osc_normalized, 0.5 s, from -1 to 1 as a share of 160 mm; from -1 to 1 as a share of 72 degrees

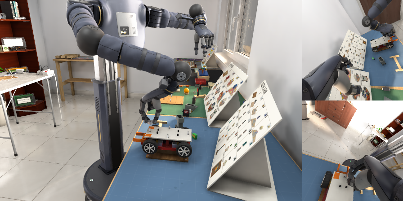R 475 -185 884, 0 -3 -100, -95 -32 1, 17, tips 15 29 125, 23 61 125, 6 61 125, -10 43 55, -22 41 51. L 430 200 1103, 1 0 -100, -87 50 0, 46, tips 15 -5 124, 15 -88 125, 6 -44 74, -10 -40 66, -22 -39 60. Base. Camera 996 -686 1216, -68 66 -33, 70 72 0

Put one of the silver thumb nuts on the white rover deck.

[0.018, -0.031, -0.063, -0.004, 0.000, 0.012, 0.96, 0.000, 0.000, 0.000, 0.000, 0.000, 0.000, 0.000, 0.000, 0.000, 0.000, 0.000, 0.000, 0.000, 0.000, 0.000, 0.000, 0.000, 0.000, 0.000, 0.000, 0.000, 0.04, 0.000, 0.000, 0.000, 0.000, 0.000, 0.000, 0.000, 0.000, 0.000, 0.000, 0.000, 0.000, 0.000, 0.000, 0.000, 0.000, 0.000, 0.000]
